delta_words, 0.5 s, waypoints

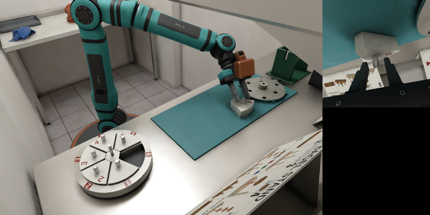R 281 517 698, 26 66 -71, 94 0 35, 34. Camera 583, -5 61 79, 100 7 0

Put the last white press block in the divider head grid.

R up 1 near 4 tipaway 0 close 34
